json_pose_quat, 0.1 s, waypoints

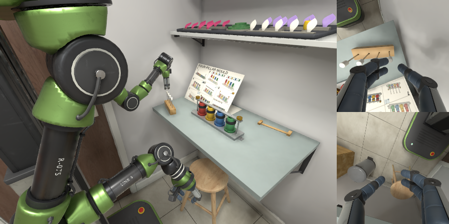R 272 -271 860, 10 -3 -99, -47 88 -8, 34, tips 0 -26 146, 12 25 146, -12 25 147. L 616 403 1027, 6 11 -99, 42 90 13, 20, tips 0 19 146, 12 -18 147, -12 -18 146. Base. Camera 51 -568 1484, 43 74 -52, 84 -54 -8
{"right": {"position": [0.272, -0.271, 0.860], "rotation": [0.045, -0.245, 0.968, -0.028], "gripper": 0.034, "thumb": [0.000, -0.026, 0.146], "index": [0.012, 0.025, 0.146], "middle": [-0.012, 0.025, 0.147]}, "left": {"position": [0.616, 0.403, 1.027], "rotation": [0.015, 0.219, 0.974, 0.062], "gripper": 0.020, "thumb": [0.000, 0.019, 0.146], "index": [0.012, -0.018, 0.147], "middle": [-0.012, -0.018, 0.146]}, "base": [0.000, 0.000, 0.000]}

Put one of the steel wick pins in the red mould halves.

{"right": {"position": [0.273, -0.270, 0.860], "rotation": [0.044, -0.247, 0.968, -0.028], "gripper": 0.035, "thumb": [0.000, -0.026, 0.145], "index": [0.012, 0.026, 0.146]}, "left": {"position": [0.617, 0.403, 1.004], "middle": [-0.012, -0.019, 0.147]}}
